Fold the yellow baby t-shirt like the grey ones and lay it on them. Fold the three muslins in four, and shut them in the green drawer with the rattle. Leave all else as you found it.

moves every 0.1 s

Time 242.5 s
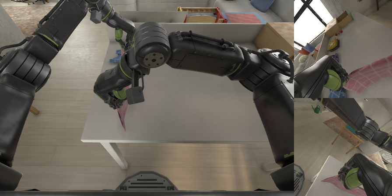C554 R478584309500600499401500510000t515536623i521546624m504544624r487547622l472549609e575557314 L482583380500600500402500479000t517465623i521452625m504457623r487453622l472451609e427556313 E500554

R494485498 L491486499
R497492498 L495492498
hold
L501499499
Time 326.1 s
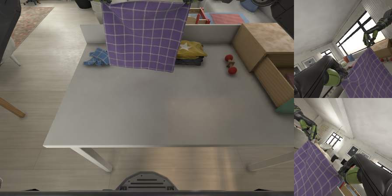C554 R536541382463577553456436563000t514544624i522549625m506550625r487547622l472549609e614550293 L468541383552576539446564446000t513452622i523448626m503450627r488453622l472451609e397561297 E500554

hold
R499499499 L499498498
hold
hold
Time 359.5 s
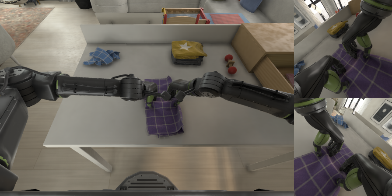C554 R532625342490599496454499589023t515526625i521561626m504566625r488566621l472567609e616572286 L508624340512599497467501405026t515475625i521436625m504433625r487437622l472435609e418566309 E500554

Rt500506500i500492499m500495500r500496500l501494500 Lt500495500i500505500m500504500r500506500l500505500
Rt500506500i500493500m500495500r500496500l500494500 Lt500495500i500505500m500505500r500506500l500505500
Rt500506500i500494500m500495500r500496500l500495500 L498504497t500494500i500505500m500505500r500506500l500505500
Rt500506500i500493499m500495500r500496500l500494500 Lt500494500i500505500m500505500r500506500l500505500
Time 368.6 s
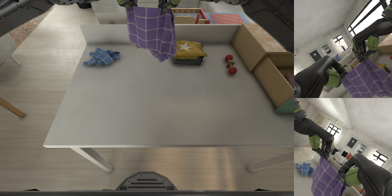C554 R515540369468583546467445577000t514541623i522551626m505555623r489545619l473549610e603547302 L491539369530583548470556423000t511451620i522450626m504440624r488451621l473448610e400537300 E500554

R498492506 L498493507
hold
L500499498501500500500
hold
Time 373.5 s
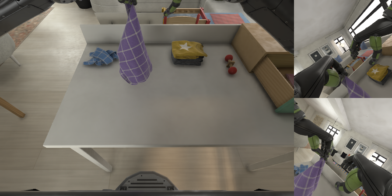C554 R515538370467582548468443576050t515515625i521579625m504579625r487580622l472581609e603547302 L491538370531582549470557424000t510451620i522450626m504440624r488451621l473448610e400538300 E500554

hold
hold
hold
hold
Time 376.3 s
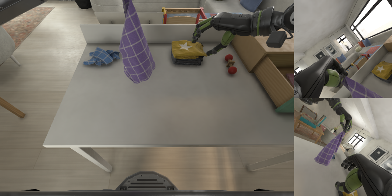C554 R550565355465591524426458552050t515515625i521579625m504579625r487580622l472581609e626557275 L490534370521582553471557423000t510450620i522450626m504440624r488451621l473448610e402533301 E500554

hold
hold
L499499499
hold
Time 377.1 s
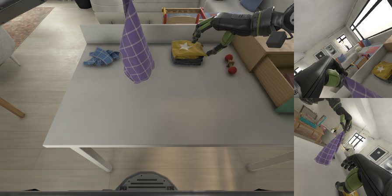C554 R550566355465591524426458552050t515515625i521579625m504579625r487580622l472581609e626557275 L490534370521582553471557423000t510450620i522450626m504440624r488451621l473448610e402533301 E500554

L498499499
hold
hold
hold
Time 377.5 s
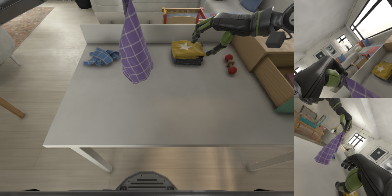C554 R550566355465591524426458552050t515515625i521579625m504579625r487580622l472581609e626557275 L489534370521582553471557423000t510450620i522450626m504440624r488451621l473448610e402533301 E500554

hold
hold
hold
hold
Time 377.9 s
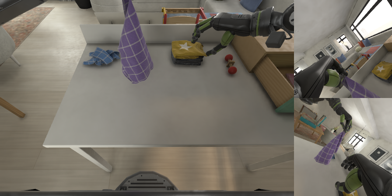C554 R550566355465591524426458552050t515515625i521579625m504579625r487580622l472581609e626557275 L489534370521582553471557423000t510450620i522450626m504440624r488451621l473448610e402533301 E500554

hold
hold
hold
hold
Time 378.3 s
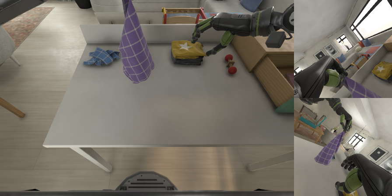C554 R550566355465591524426458552050t515515625i521579625m504579625r487580622l472581609e626557275 L489534370521582553471557423000t510450620i522450626m504440624r488451621l473448610e402533301 E500554

R498500497502498499500i500498500m500498500r500495500l500495500 L499499499500501500500
R497501495504496499500t501512498i500494499m500497499 L499499499500503500500
R496502493506495498500t500505499i500495500m500496500 L498499499500506500500
R496503492507493497500t501514497i500493499m500496499 L498499498500507500500
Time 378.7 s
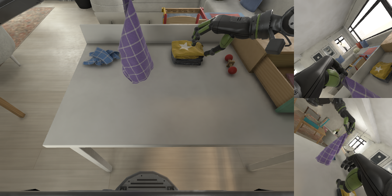C554 R549567354466590528422456544038t515522624i521574625m504576625r487575622l472577609e626558274 L489535370524582552466557425000t510450620i522450625m504440624r488451621l473448610e401533300 E500554

R495504491508492497500t500498501i500500501m500498501 L498499499500508500500
R494505491508493497500 L498499499500508500500
R493504492508493497500 L498499499500508500500
R493504492508492497500 L498498499501508500500
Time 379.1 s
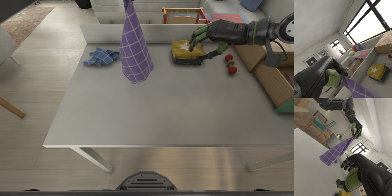C554 R546569351466587535416455530040t515520625i521574626m504574626r487575622l472577609e627560273 L489535370530582549457557430000t510450620i522450625m504440625r488451621l473448610e399535299 E500554

R493505492508492497500e500501499 L498498500501508500500
R492505492507492497500 L499499499500507500500
R492504492507492497500 L499499499500507500500
R492505493508493497500 L498499499500508500500
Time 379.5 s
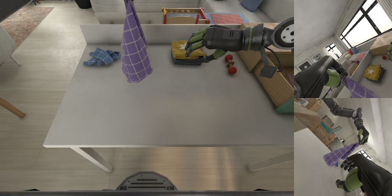C554 R543571348466585541411457514040t515520625i521574626m504574626r487575622l472577609e627561272 L489534370535582545449557435000t510450620i522451625m503440625r488451621l473448610e397536298 E500554

R492505493508493497500 L498499499500508500500
R491505493508492497500 L499499499500508499500
R491504494508492497500 L499499499500508499500
R491505495508492497500 L499499500500508500500e500500500
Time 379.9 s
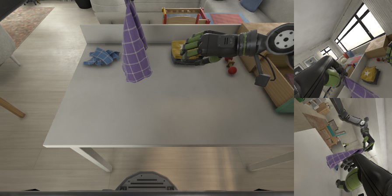C554 R540574346465581546409460501040t515520625i521574626m504574626r487575622l472577609e627563272 L489535370540582541443557441000t510450620i522451625m503440625r488451621l473448610e396537297 E500554

R491505496508493497500 L499499500500508500500
R491505496507493497500 L499498499500508500500
R491505496507492497500 L499499499500508500500
R491505497508492497500 L499499500500508500500
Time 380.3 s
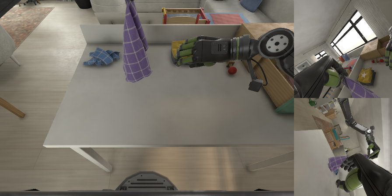C554 R536577345462577551408465484040t515520625i521574626m504574626r487575622l472577609e625566274 L489535370545582535435557449000t510450620i522451625m503439625r488451621l473448610e397539298 E500554

R490505497508493497500 L499499500500509500500
R489505497508493497500 L499499499500509500500
R488505497508492497500 L499499499500509500500
R488505497508492497500 L499499499500509500500
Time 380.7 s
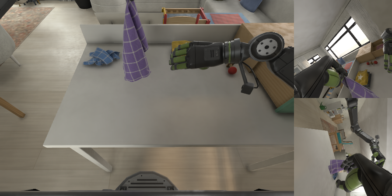C554 R531579344459572556409472469040t515520625i521574626m504574626r487575622l472577609e623568276 L489535370549582529429557459000t510450620i522451625m503439625r488451621l473448610e399542300 E500554

R488505497508493498500 L499500500500509500500
R487506497508493497500 L499499500500509500500
R487506497508492497500 L499499499500509500500
R487505497507492497500 L499499499500509500500
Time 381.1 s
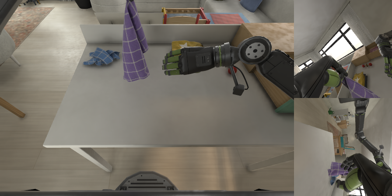C554 R526581344456567559412479458040t515520625i521574626m504574626r487575622l472577609e620571279 L489535370553582523425557468000t510450620i522452625m503439625r488451621l473448610e402545303 E500554

R486505497507493497500 L500499500500509500500
R485505498508493497500 L500499500500508500500e509500505
R485506498508492497500e492503510 L499499499500508500500
R485506498508492497500 L499498499500509500500
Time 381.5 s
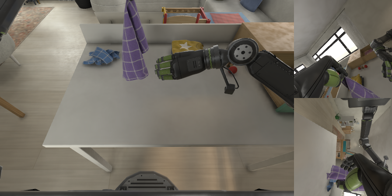C554 R519584343452562562417490445040t515520625i521574626m504574626r487575622l472577609e617573283 L489534370555582515421557479000t510450620i521452625m503439625r488451621l473448610e406544305 E500554

R485504498508492497500 L500497499500509500500
R485506498507493497500 L500501500500509500500
R487504498506494498500 L500499500500507500500
R491503498505496499500 L500499499500505500500
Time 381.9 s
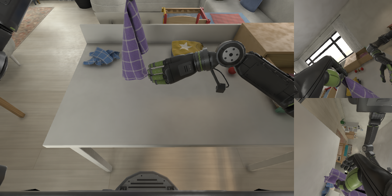C554 R514586343448558562422498437040t515520625i521574626m504574626r487575622l472577609e613575286 L489534370557582508419558488000t509450620i521452625m503439625r488451621l473448610e411544308 E500554

R495501498
L499499498500501500500
hold
hold
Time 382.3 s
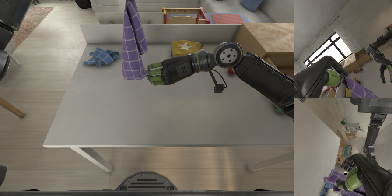C554 R512587343447557563423500436040t515520625i521574626m504574626r487575622l472577609e612576287 L489534370557582507419557490000t509450620i521452625m503439625r488451621l473448610e412544308 E500554

hold
hold
hold
R500499499
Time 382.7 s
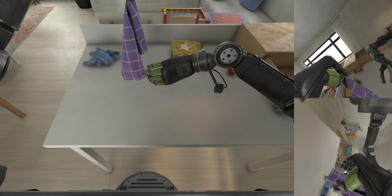C554 R512587343447557563423500436040t515520625i521574626m504574626r487575622l472577609e612576287 L489534370557582507419557490000t509450620i521452625m503439625r488451621l473448610e412544308 E500554

hold
hold
hold
hold
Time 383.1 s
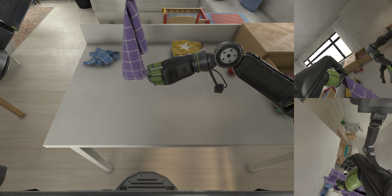C554 R513587343447557563423500436040t515520625i521574626m504574626r487575622l472577609e612576287 L489534370557582507419557490000t509450620i521452625m503439625r488451621l473448610e412544308 E500554

hold
hold
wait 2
R497502500
R494506502
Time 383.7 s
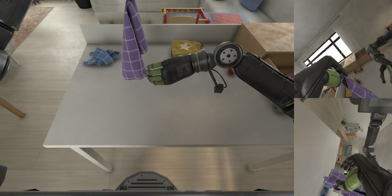C554 R512587343447557563423500436040t515520625i521574626m504574626r487575622l472577609e612576287 L489534370557582507419557490000t509450620i521452625m503439625r488451621l473448610e412544308 E500554

R490509504
R488511505
R488512506
R488511507
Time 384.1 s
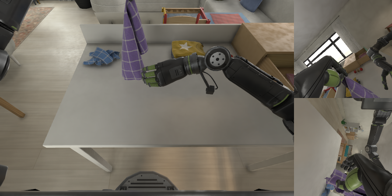C554 R508592346447557563423500436040t515520625i521574626m504574626r487575622l472577609e608579289 L489534370557582507419557490000t509450620i521452625m503439625r488451621l473448610e412544308 E500554

R487508508
R488506509
R488505510
R488503510
